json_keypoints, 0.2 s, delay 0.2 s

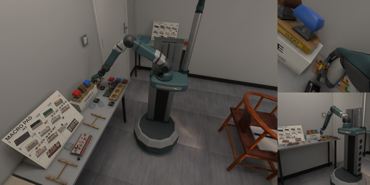R 57 -656 805, 6 -6 -100, -12 -99 5, 5, tips 18 32 107, 18 60 107, 7 45 63. Base. Camera 1097 -23 1691, -74 -14 -65, -19 98 1
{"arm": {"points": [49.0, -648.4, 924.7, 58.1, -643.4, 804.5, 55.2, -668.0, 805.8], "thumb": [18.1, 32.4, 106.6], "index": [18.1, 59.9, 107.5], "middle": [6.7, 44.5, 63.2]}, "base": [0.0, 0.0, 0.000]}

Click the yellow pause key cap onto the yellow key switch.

{"arm": {"points": [67.5, -560.9, 936.8, 76.2, -558.5, 816.7, 74.3, -578.4, 817.8], "thumb": [18.6, 39.6, 103.1], "index": [18.9, 53.7, 104.4], "middle": [6.7, 44.6, 63.2]}, "base": [-0.1, 0.0, 0.000]}
